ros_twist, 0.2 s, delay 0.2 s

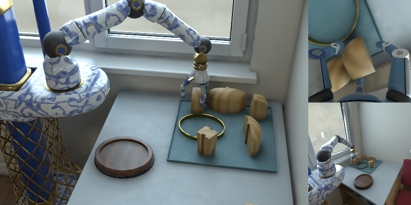R 586 196 74, -6 -9 -99, -49 87 -5, 89, tips 0 -53 147, 45 26 147, -46 26 146. Base. Camera 703 -1321 1112, -16 80 -57, 98 18 -2

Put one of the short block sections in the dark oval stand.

twist: {linear: {x: 0.000, y: 0.000, z: 0.000}, angular: {x: 0.00, y: 0.00, z: 0.00}}
gripper: {position: 0.088}
thumb: {thumb_x: 0.000, thumb_y: 0.018, thumb_z: 0.000}
index: {index_x: -0.011, index_y: -0.008, index_z: 0.000}
middle: {middle_x: 0.016, middle_y: -0.009, middle_z: -0.004}
cmd_vel: {linear: {x: 0.000, y: 0.000}, angular: {z: 0.00}}
